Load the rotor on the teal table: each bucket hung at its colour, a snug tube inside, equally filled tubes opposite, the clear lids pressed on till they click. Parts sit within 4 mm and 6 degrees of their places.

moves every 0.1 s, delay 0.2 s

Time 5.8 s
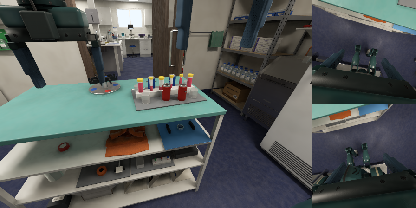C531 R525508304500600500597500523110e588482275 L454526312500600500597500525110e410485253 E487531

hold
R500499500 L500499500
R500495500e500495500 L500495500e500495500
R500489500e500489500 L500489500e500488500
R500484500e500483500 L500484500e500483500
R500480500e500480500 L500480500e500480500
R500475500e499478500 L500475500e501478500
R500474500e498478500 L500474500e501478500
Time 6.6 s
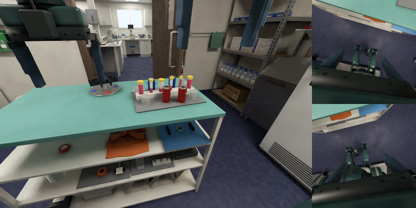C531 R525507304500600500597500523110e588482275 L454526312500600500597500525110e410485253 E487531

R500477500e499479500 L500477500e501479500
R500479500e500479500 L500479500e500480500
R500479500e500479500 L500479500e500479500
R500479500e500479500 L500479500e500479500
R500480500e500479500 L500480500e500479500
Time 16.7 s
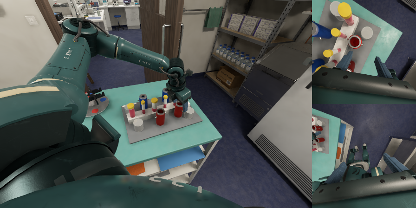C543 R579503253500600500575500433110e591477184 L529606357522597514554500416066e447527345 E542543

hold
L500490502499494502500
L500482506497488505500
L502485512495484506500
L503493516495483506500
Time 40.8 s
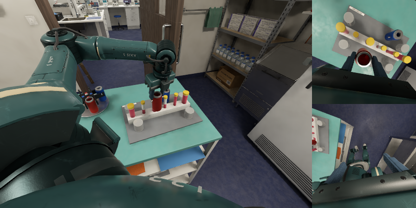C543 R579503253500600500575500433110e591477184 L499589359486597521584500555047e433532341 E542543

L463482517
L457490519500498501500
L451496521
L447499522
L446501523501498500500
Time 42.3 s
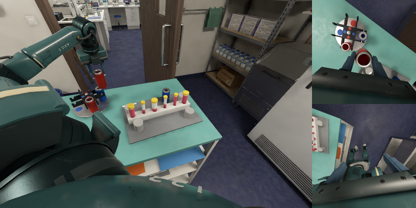C543 R579503253500600500575500433110e591477184 L422580390484597519579501561047e399545315 E542543

L448503523501499501500
L449506523
L454512521500499501500
L461517519
L473520513501499501500
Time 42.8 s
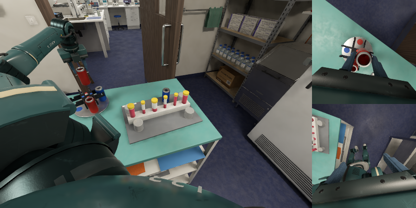C543 R579503253500600500575500433110e591477184 L396583401483597519578501563047e400543316 E542543

L486520508501499500500
L496514504
hold
hold
L501498500
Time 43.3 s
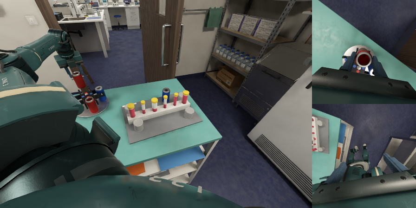C543 R579503253500600500575500433110e591477184 L383592406482597519577501564047e404541321 E542543

L501499500
L501508500
L502520500500501499500
L501531500499501499500
L501536500499501499500
L501534500
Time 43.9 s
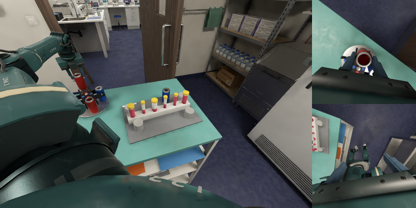C543 R579503253500600500575500433110e591477184 L383597406483597520577501564047e404541321 E542543

L501528499
L501521499
L500515500
L500508500
hold
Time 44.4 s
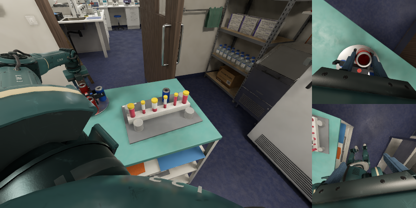C543 R579503253500600500575500433110e591477184 L384613406484597519578500563047e406542324 E542543

hold
L500500500500500500511
hold
hold
hold
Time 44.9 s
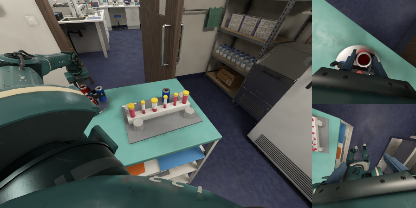C543 R579503253500600500575500433110e591477184 L384615406484597519578500563048e407542325 E542543

L500495500
L501483500
L506475499
L517475499499502499500
L531480499499504499507
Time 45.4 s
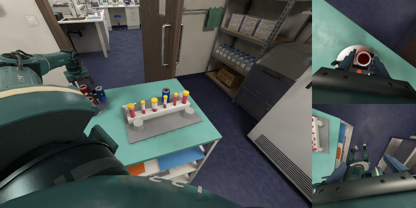C543 R579503253500600500575500433110e591477184 L384612406484597519578500563058e406542324 E542543

L545486498498506499500
L553492497498507499500
L557496497498508498500
L558499497497509498500
L558500497497509498500
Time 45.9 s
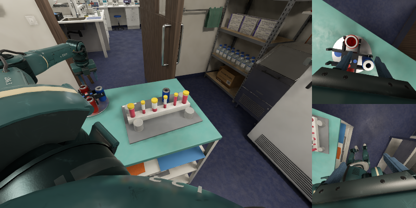C543 R579503253500600500575500433110e591477184 L402603406487597518583500556065e404541321 E542543

L558501497496509498500
L558500497496510498500
L558500497496511498500
L557500496497511498500
Re500500500 L558500496497511498500e523495518
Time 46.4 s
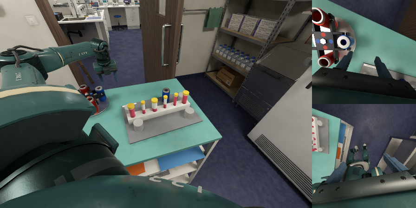C543 R579503253500600500575500433110e591477184 L433603405493599514591501542065e409541327 E542543

L557500496496510499500e527494519
L557500497496510499500e531494519
L557501497496511499500
L557500497497510499500
L557500496497510499500
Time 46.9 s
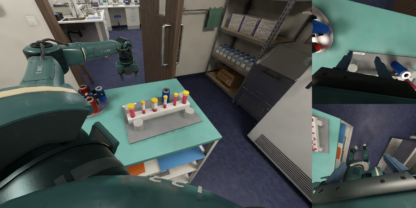C543 R578503253500600500575500433110e591477184 L463603403497600509597501523065e422538337 E542543

L557500496497509499500
L556501497497509499500
L556503497497508500500
L554505497498507500500
L547508497498506500500
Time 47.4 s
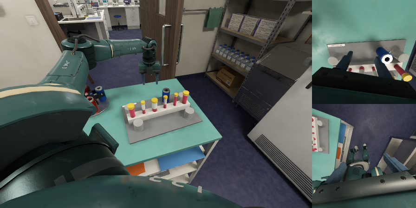C543 R579503253500600500575500433110e591477184 L493603402500600503600500506065e443538345 E542543

L532511499499504499500
L519511499
L508506500500501500500
hold
L500500500500500500500
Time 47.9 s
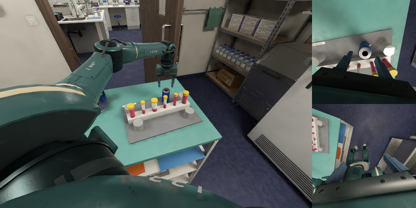C543 R579503253500600500575500433110e591477184 L514608401500600500600500497065e462541347 E542543

hold
L499504500
L498513501
L498521501
L500522500
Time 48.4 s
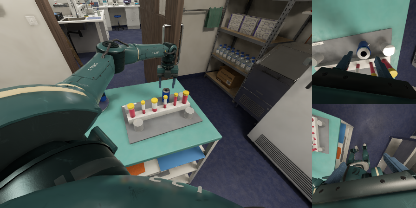C543 R579503253500600500575500433110e591477184 L515609401500600500600500496065e463542347 E542543

L501517500
L500509500
hold
hold
L500500500500500499470
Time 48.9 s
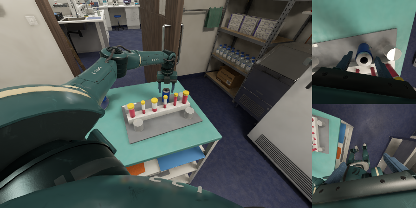C543 R579503253500600500575500433110e591477184 L514618401500600500600500496065e465546347 E542543

hold
hold
hold
hold
hold
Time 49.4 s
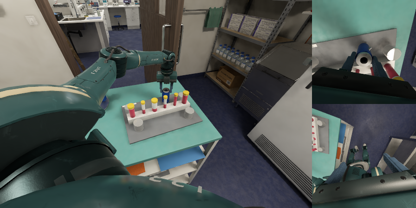C543 R579503253500600500575500433110e591477184 L514618401501600500600499496048e464546347 E542543

L499495500
L496485499500499500500
L489474499500497500500
L475469496500495500500
L462472494500493500500e459483497
L453478493500491500500e453486494
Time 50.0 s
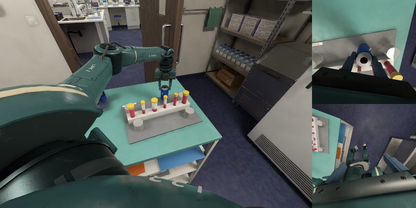C543 R579503253500600500575500433110e591477184 L511611400501600500600499499047e461543347 E542543

L449483493499489500500e451490489
L446487492499487500500
L446488492500487500500
L445489492500486500500
L446489492500485501500
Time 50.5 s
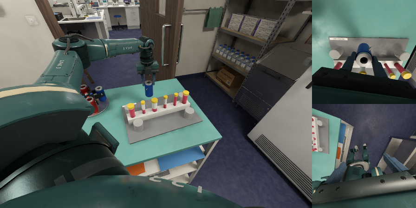C543 R579503253500600500575500433110e591477184 L485601396501600500598499518047e436537343 E542543

L446490492500485501500
L446490491500485500500
L445489492500484500500
L446489492499484500500
L446490492499484500500
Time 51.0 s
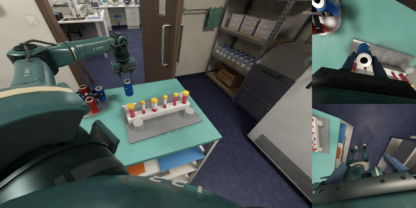C543 R579503253500600500575500433110e591477184 L456596391500600500590499544047e414539331 E542543

L446490492500484501500
L446490492500485501500
L446490492500485500500
L446490492500485500500e486509480
L446489492500486501500e488510482
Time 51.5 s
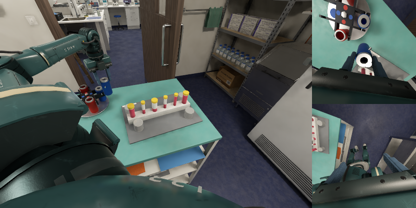C543 R579503253500600500575500433110e591477184 L428591387500600500573500568047e401542318 E542543

L446490492500486501500
L446492492500487501500
L446494492500488500500
L448499492500489500500
L455506493500491500500
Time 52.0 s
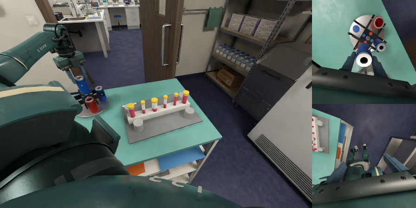C543 R579503253500600500575500433110e591477184 L399586382500600500554500584047e395545309 E542543

L466512495500494501500e498503495
L479516497500496501500e499504497
L490515499e499503498
L497508499e500503500
Le500502500
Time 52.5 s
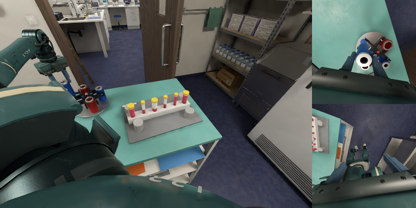C543 R578503253500600500575500433110e591477184 L381592379500600500542501591047e393546306 E542543

hold
hold
hold
L501510501
L502523501
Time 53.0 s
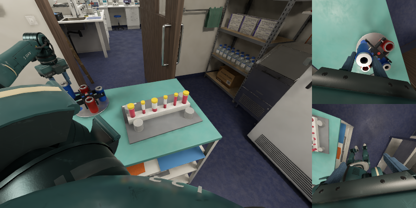C543 R579503253500600500575500433110e591477184 L380594379499600500542501591047e393547306 E542543

L501532500
L501535499500501499500
L500532499
L500526500e502507501
L501519500e502507501
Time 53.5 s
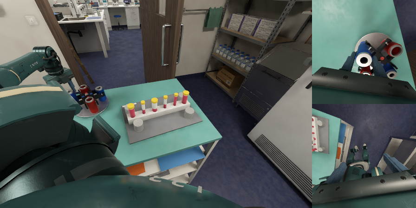C543 R579503253500600500575500433110e591477184 L381608379500600499543500590047e393548305 E542543

L501513500e501502501
L500506500
hold
hold
hold
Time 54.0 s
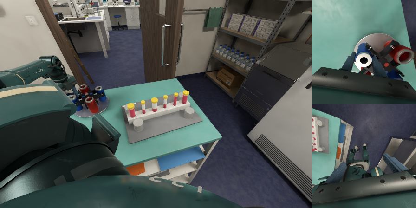C543 R579503253500600500575500433110e591477184 L380616379500600500543500590048e394549306 E542543

L500500500501500500511
hold
L500500500500500500500
hold
L500493500
L500482499
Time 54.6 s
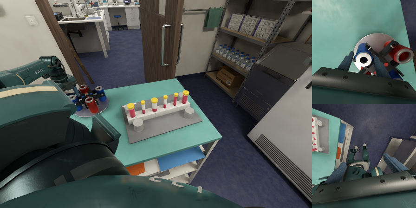C543 R579503253500600500575500433110e591477184 L380616379500600500543500590058e394549306 E542543

L506475497
L517475495500500501500
L530480493501501502494
L542485491502502503500e494503487
L549489489502502504500e496504491
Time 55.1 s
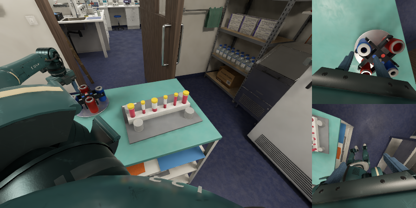C543 R579503253500600500575500433110e591477184 L385606378499600501543500590058e392548304 E542543

L552492489502502504500e498502495
L552495488501502504500e500500500
L553496488502503503500e502498505
L553497488502503504500e503496508
L552497488502503504500e506495514
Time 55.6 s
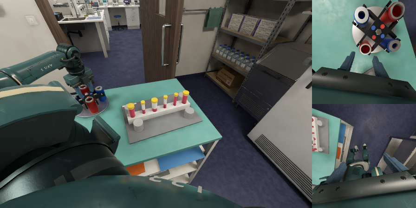C543 R579503253500600500575500433110e591477184 L409602373492600504546500589052e390549299 E542543

L552497488502503504500e508497517
L553497489502503504500
L553497489503502503500
L552498488502502503500
L551499488502502503500
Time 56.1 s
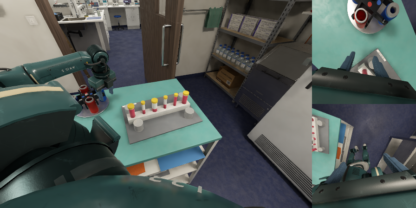C543 R578503253500600500575500433110e591477184 L437600368484598510551500586052e394547307 E542543

L550502489502502503500
L541506491501502502500
L528510494
L515509496500501500500
L506505498
